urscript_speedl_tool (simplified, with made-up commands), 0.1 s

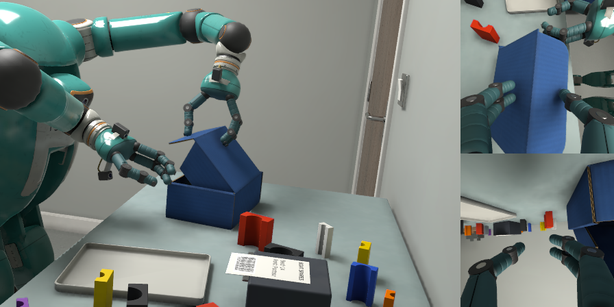R -113 286 1071, 83 35 -43, 46 -2 89, 39, tips 0 -28 145, 12 27 147, -12 28 146. L -30 224 1246, -18 90 -38, -96 -8 26, 70, tips 0 44 146, 12 -43 146, -12 -43 146. Base. Camera 393, 2 21 98, 100 -9 0

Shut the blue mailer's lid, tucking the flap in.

right: speedl(in_tool([-0.022, -0.007, 0.031, -0.03, 0.45, 0.11]), a=5)
right: rq_move(161)
right: set_thumb([0.000, -0.015, 0.000])
right: set_index([0.000, 0.014, 0.000])
right: set_middle([0.000, 0.016, 0.000])
left: speedl(in_tool([0.000, 0.000, 0.000, 0.00, 0.00, 0.00]), a=5)
left: rq_move(114)
left: set_thumb([0.000, 0.000, 0.000])
left: set_index([0.000, 0.000, 0.000])
left: set_middle([0.000, 0.000, 0.000])
set_base([0.000, 0.000, 0.00])
